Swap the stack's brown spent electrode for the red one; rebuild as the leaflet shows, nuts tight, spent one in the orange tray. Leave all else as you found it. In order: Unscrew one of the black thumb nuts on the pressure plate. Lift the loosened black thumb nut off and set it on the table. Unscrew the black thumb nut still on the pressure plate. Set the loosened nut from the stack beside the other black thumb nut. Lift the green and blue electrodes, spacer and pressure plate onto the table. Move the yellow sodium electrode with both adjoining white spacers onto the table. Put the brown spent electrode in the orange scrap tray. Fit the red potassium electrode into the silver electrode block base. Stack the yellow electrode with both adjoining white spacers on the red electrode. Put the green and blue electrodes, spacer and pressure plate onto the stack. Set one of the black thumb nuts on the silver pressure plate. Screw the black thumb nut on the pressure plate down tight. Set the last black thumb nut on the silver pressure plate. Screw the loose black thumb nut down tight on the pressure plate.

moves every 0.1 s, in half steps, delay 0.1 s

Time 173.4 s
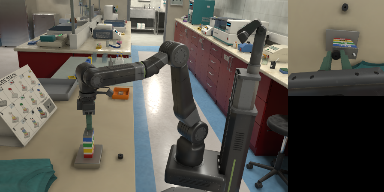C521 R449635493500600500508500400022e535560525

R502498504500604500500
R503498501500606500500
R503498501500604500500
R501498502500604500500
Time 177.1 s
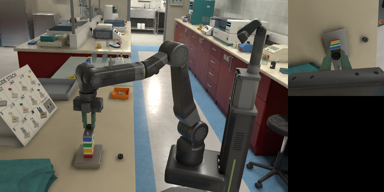C521 R450635493500600499599500484022e535560525

R503498501500540500500
R503498501500526500500
R503498503500512500500
hold
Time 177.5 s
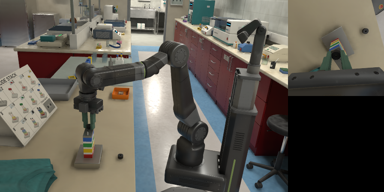C521 R450635493500600500593500462022e535560525

hold
R503498503500502500516
hold
hold
hold
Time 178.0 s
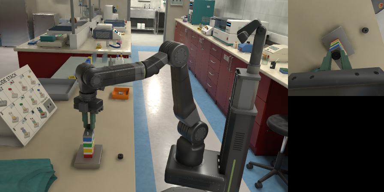C521 R450635493500600499592500461026e535560525

hold
hold
R500488500
R501470502
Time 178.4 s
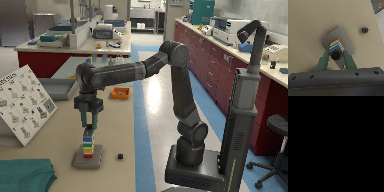C521 R450634493500600500592500461038e535560525

R512462502500482500500
R528466499500452500500
R543478495500428500500
R552490494500414500500
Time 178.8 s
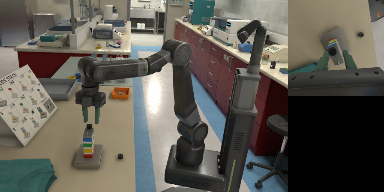C521 R455628492500600500600500492038e540558527

R556496494500406500500
R557498496500404500500
R555502497500404500500
R554510495500406500500
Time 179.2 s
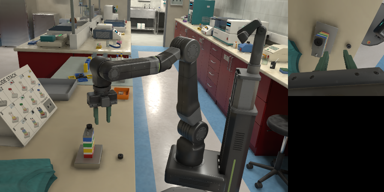C521 R467628491500600500581500559038e549555531

R554530495500406500500
R554558495499408498500
R548584495499418498500
R538600497500434500500
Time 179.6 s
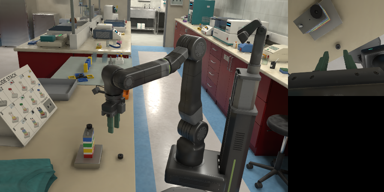C521 R478640489500600500526500597038e554554533

R530596498500448500500
R523576497500462500500
R514548498498476501500
R507520501
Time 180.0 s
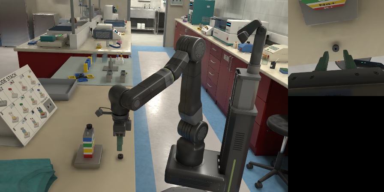C521 R483657489500600500496500600038e553555531

R503502503500498500500
R501498502
hold
hold
R500522500
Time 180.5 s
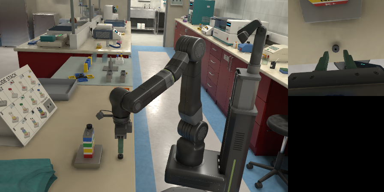C521 R483657489500600500495500600038e553555531

R500544500
R500548500
R501536502
R501520502
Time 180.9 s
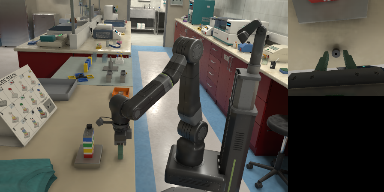C521 R483666489500600500495500600038e549556527

hold
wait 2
R501500502500500500480
hold
hold
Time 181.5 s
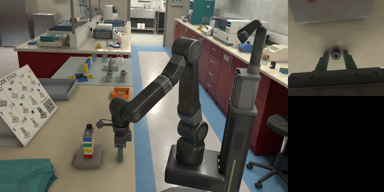C521 R483667489500600500495500600032e548556527

R501498502
hold
hold
R501478502498500501494
R503442503
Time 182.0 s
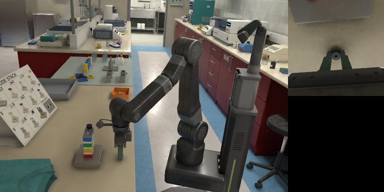C521 R483666489500600500495500600023e549556528

R504412509500490500500
R503400518500476500500
R480404515500460500500
R443412498502450499500
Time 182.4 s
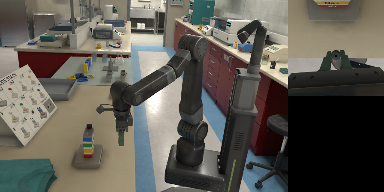C521 R482645491499600499478501597023e557554535

R412422482502446499500
R402430474500448500500
R401440470500456500500
R402456463500466500500
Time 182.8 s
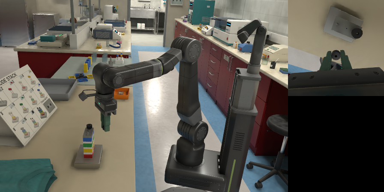C521 R462630486500600500444500583023e544557527

R421482466500478500500
R455510480501490502500
R482520492
hold
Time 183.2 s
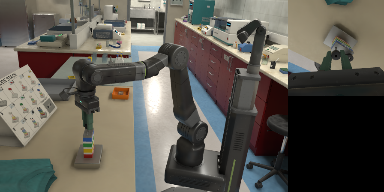C521 R450629481500600500435500576023e534562520

hold
hold
hold
R503502501
R502504499
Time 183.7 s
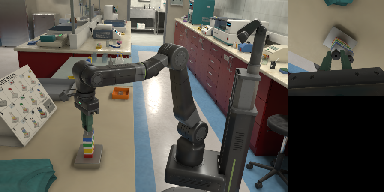C521 R450630481500600500435500576023e533562520

R502506499
R501508502
R502510504
R503510501
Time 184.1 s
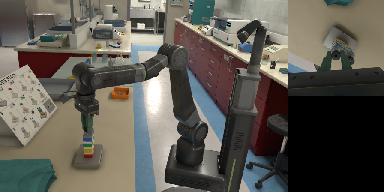C521 R450632481500600500436500576023e533562520

R503510501
R503510501
R501506502
hold
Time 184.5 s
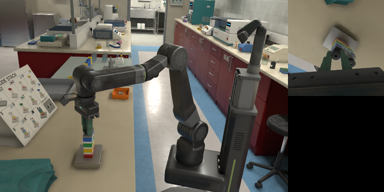C521 R450634480500600500436500576023e533562520

hold
R501502502500546500500
R501502502500594500500
R501502502500614500500
R501502502500616500500
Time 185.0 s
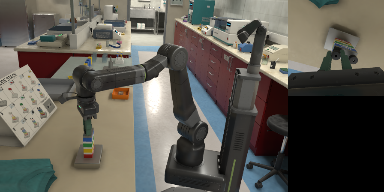C521 R450634480500600500475500597023e533562520

R501502502500614500500
R501502502500614500500
R501502502500616500500
R501502502500616500500
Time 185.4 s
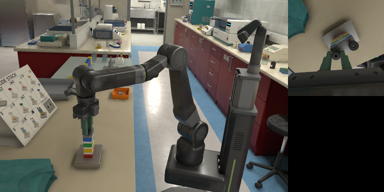C521 R450634481500600500557500582023e533562520

R501502502500614500500
R501502502500614500500
R501502502500616500500
R501502502500616500500
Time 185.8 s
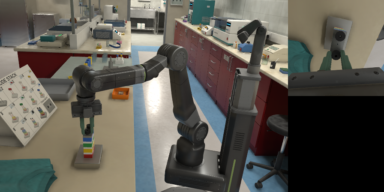C521 R450634481500600500599500511023e533562520

R501502502500614500500
R501502502500606500500
R501502502500568500500
hold
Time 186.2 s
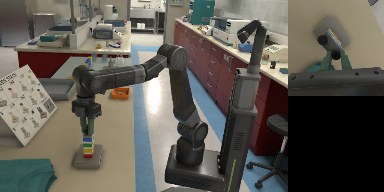C521 R450634481500600500578500437023e533562520

hold
R501502502500502500500
hold
hold
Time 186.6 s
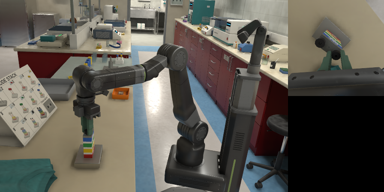C521 R450634481500600500575500434023e533562520

R501498502
hold
hold
hold
R501498502500500500510
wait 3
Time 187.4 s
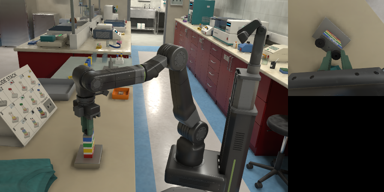C521 R450634481500600500575500434033e533562520

R503500501500496500500
R503500501498460501500
R501502502498412501500
R501500502500388500500
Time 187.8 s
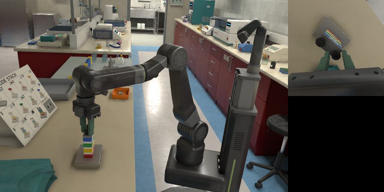C521 R450634481500600500587500451033e533562520

R501500502500382500500
R503498501500380500500
R503498501500380500500
R503498501500382500500
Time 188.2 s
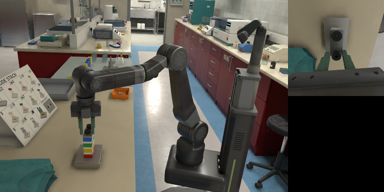C521 R450635481500600500593500537033e533562520

R501498502498382501500
R501498502498380501500
R501498502500380500500
R503498501500382500500
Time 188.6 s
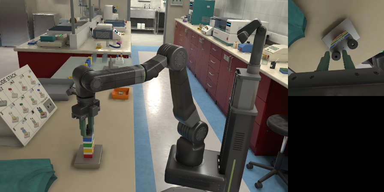C521 R450634481500600500529500596033e533562520

R503498501500382500500
R501498502501380502500
R501498502500380500500
R503498501500382500500
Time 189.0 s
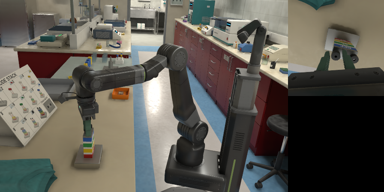C521 R450634481500600500443500582033e533562520

R503498501500382500500
R503498501500380500500
R501498502498380501500
R501500502498382501500
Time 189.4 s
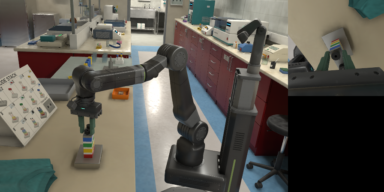C521 R450634480500600500400500506033e533562520

R502498504500382500500
R503498501501382502500
R503498501499380503500
R503498501500380500500
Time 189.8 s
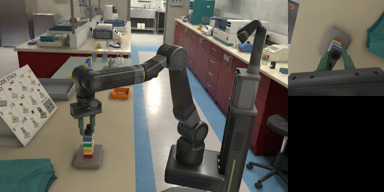C521 R450634480500600500432500426033e533562520

R501498502500382500500
R501498502500382500500
R502498504500384500500
R503498501500420500500
